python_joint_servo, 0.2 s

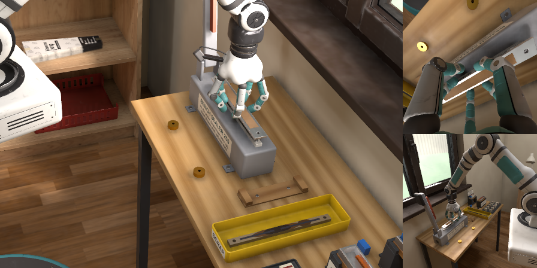R joints 16 39 100 1 41 -3, 586 -149 113, 0 1 -100, 97 -25 0, 51, tips 0 -30 144, 29 -14 144, 19 29 145, -19 29 145, -29 -15 145. Torso joints 679. Base. Camera -294 -1063 1051, 50 59 -63, 80 -60 7
arm.servo_j([0.281, 0.677, 1.753, 0.017, 0.710, -0.046])
arm.gripper.move(0.051)
arm.move_thumb(0.000, -0.030, 0.144)
arm.move_index(0.029, -0.014, 0.144)
arm.move_middle(0.019, 0.029, 0.145)
arm.move_ring(-0.019, 0.029, 0.145)
arm.move_little(-0.029, -0.015, 0.145)
torso.move(0.679)
base.move(0.000, 0.000, 0.000)

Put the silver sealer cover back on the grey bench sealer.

arm.servo_j([0.281, 0.684, 1.755, 0.017, 0.702, -0.045])
arm.gripper.move(0.036)
arm.move_index(0.026, -0.008, 0.143)
arm.move_middle(0.016, 0.021, 0.142)
arm.move_ring(-0.015, 0.021, 0.143)
arm.move_little(-0.024, -0.008, 0.143)
